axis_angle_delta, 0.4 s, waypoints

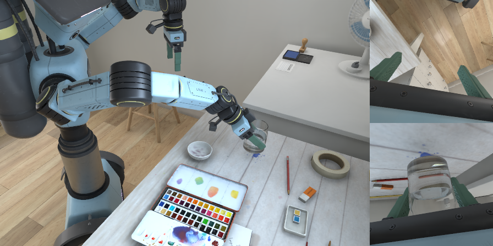R 625 -389 77, 69 -17 -71, 22 98 -1, 71. L 418 -62 234, 0 0 -100, 0 100 0, 110. Camera 192 -1034 664, 22 78 -58, 96 -26 1

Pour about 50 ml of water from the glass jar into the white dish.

right position: -7.0 1.8 2.0; rotation: -0.10 -0.99 0.10 0.2; gripper: 5.8
left position: 0.0 0.0 0.0
